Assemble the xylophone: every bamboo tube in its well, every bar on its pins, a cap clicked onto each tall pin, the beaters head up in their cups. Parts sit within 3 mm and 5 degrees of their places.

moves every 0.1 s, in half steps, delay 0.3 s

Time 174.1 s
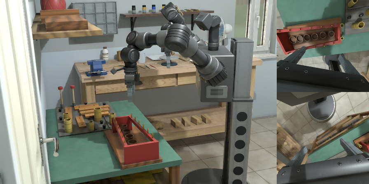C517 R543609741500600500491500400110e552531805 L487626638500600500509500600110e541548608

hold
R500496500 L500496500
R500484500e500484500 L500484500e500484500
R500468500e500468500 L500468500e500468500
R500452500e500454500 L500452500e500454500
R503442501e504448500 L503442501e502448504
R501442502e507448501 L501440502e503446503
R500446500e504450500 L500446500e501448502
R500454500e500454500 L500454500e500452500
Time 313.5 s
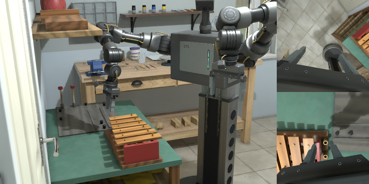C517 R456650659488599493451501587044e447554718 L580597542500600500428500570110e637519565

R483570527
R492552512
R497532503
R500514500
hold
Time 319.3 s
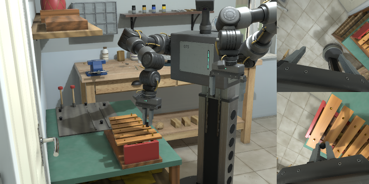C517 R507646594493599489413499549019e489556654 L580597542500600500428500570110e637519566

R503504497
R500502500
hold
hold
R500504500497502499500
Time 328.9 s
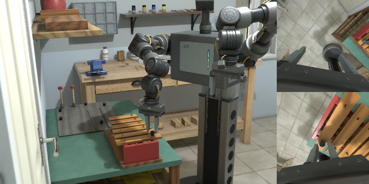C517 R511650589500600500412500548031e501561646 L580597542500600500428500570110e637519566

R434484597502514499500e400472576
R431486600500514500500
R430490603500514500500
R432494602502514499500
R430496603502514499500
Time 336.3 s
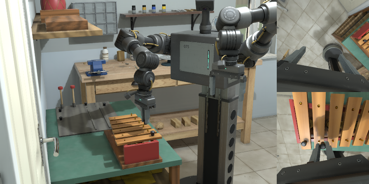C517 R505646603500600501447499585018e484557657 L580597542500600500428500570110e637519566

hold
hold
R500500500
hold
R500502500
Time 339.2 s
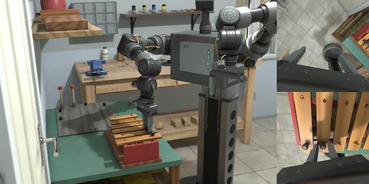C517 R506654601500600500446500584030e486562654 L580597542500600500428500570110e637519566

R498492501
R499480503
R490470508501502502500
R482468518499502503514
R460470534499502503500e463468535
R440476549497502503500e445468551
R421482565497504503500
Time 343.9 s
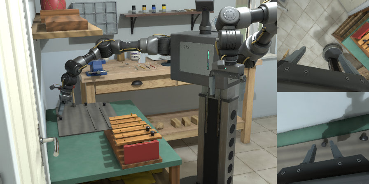C517 R374673713467594490470500595044e445579749 L580597542500600500428500570110e637520566

R500530500
R501518502
hold
hold
R502500499500500500460
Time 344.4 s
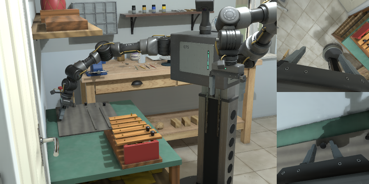C517 R374680713467594491471499596044e445584746 L580597542500600500428500570110e637520566

R500500500500500500460
R500500500500500500460
hold
R502500499500500500471
hold
hold
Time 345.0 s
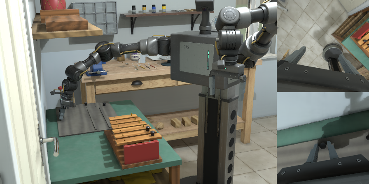C517 R374681713467594491471499596022e445584746 L580597542500600500428500570110e637520566

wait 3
R500488500
R502478499
R508468492
R520466485e502472514
R541462468e504464520
R561462455e502462521
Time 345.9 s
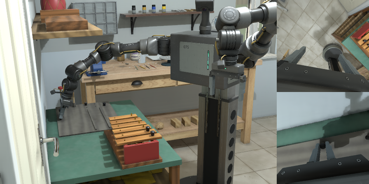C517 R374679713467594490471500596019e445583747 L580597542500600500428500570110e637520566

R581462438
R591460432
R595460426
R599460424
R596462423
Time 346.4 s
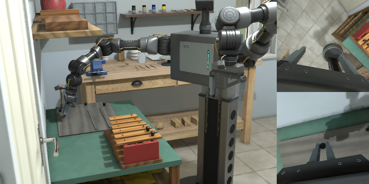C517 R385670705467594491471499596019e445576751 L580597542500600500428500570110e637519566

R598462423e496472458
R598462423
R599462424
R599462424
R599466426
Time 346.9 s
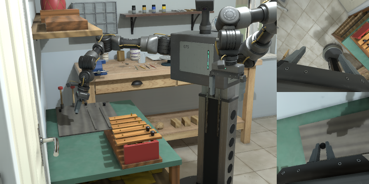C517 R407661687466594490471500596019e445570748 L580597542500600500428500570110e637519566

R599468424
R598468423e507466402
R598470423499498498500e517450394
R599474424e525446388
R599480426e538440383
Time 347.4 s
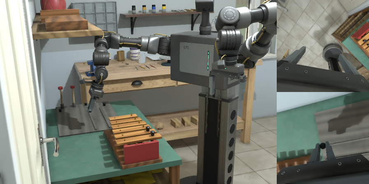C517 R429653670467594490471500596019e444564732 L580597542500600500428500570110e637520566

R599482424e545452379
R597486425
R598490427e555472388
R598492427e566466388
R599494424
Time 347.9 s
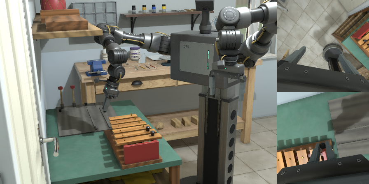C517 R452647652467594490470500595019e450552705 L580597542500600500428500570110e637519566

R598496427
R597500425
R597502425e586494406
R596504428e597484410
R587502434e590486426
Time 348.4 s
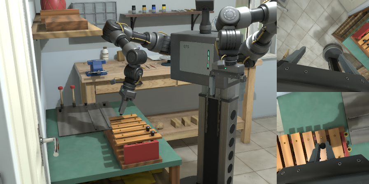C517 R475645634467594490470500595019e465547680 L580597542500600500428500570110e637519566

R576502443
R558504457
R534506473
R516506487
R507504495
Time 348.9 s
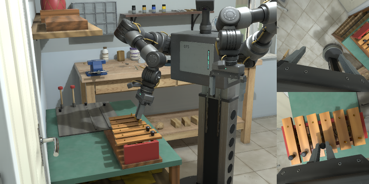C517 R496646618467594490470500595019e484546660 L580597542500600500428500570110e637519566

hold
hold
hold
hold
R498504501
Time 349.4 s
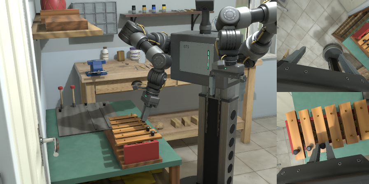C517 R501647614467594490470500595019e489547657 L580597542500600500428500570110e637519566

R496508502
R496516502
R498520501
R500524500
R500524500
R500524500
R498522501
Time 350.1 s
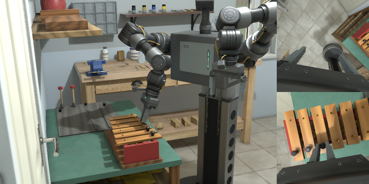C517 R500649614468594490470500595019e488549656 L580597542500600500428500570110e637519566

R500514500
R498514501502498499500
hold
hold
hold
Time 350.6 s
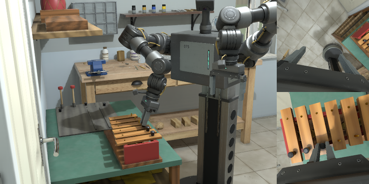C517 R501653614467594489470500595019e488552655 L580597542500600500428500570110e637519566

R498504501
R498496501
hold
hold
hold
R498496501500500500511
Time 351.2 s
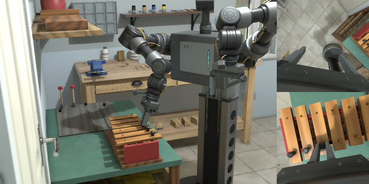C517 R500653614467594490470500595019e488552655 L580597542500600500428500570110e637519566

hold
hold
hold
hold
hold
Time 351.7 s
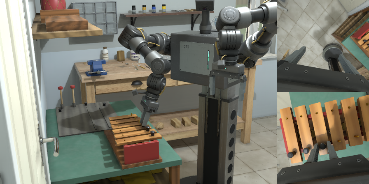C517 R500653614468594490470500595030e488552655 L580597542500600500428500570110e637519566

R500488500
R499478503
R493468509
R485466521500500500514
R467466540501500497500
R451472559e445466555
R433480580502500495500e427472574
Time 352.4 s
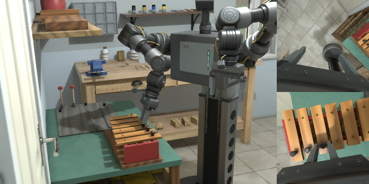C517 R500649614468594490469500595030e487549657 L580597542500600500428500570110e637519566

R425488592501502493500e419478588
R423498601503502492500e416490595
R425504602503500492500
R430510603503500492500
R431516604504500494500
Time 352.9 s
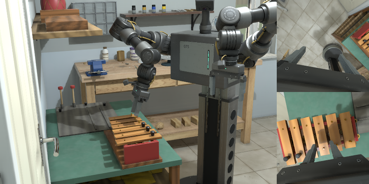C517 R490644626470595491469500595044e474543670 L580597542500600500428500570110e637519565

R433520606504500494500
R434524607504500494500e442520617
R437526610501502493500
R441528609501502493500e451544637
R445528612502500495500e459552642
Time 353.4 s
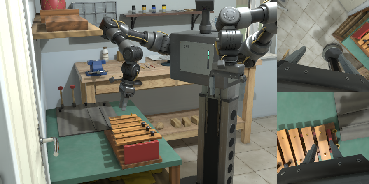C517 R473645650475597493470500595044e456544696 L580597542500600500428500570110e637519566

R445530614504500494500
R448532615504500494500
R451534616503500492500
R453534617502500495500e507560653
R456532618502502495500
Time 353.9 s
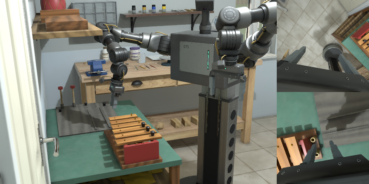C517 R458652679481598494470500595044e446554728 L580597542500600500428500570110e637519566

R460532618502502495500
R463532619501500493500
R467530620501500493500
R468528621504500494500
R470526621504500494500
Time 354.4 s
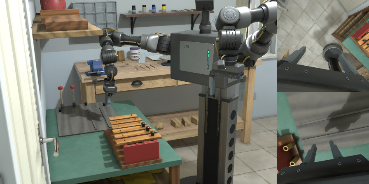C517 R449659704486599496470499595044e449566763 L580597542500600500428500570110e637519565

R471526623504500494500
R475524623502500495500
R480522623502500495500
R483518626502500495500e562520567
R484514624504502494500e555510555
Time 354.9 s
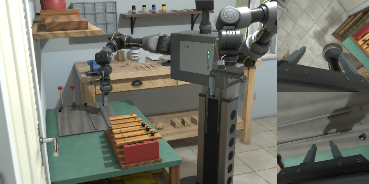C517 R441667735492600498470499595044e463576789 L580597542500600500428500570110e637519565

R487512614504502494500e543498541
R490510597e532496530
R493508572501500497500
R496506547
R498504522
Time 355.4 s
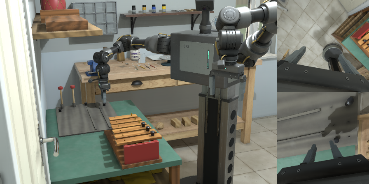C517 R437671761497600500471500596044e477581804 L580597542500600500428500570110e637519565

R499504507
R500502500502500499500
hold
hold
R500500500
